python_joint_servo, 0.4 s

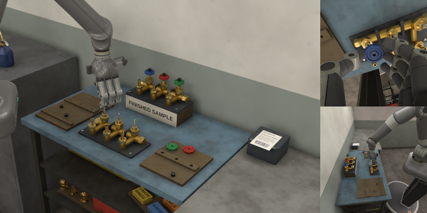R joints -61 31 -41 118 13 47 66, 481 195 145, 2 -5 -100, 29 -96 6, 38, tips 0 -30 176, 30 27 178, 0 31 178, -30 28 178. Torso joints 810. Base. Camera 324 -1283 917, 22 85 -48, 97 -24 2
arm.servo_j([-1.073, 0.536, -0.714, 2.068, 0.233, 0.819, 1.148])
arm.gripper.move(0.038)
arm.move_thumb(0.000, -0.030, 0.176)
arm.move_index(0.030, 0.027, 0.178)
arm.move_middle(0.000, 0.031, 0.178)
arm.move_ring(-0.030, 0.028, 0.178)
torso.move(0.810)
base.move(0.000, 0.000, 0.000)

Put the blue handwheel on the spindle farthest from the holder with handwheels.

arm.servo_j([-1.091, 0.553, -0.694, 2.069, 0.257, 0.801, 1.172])
arm.gripper.move(0.023)
arm.move_thumb(0.000, -0.028, 0.176)
arm.move_middle(0.000, 0.026, 0.177)
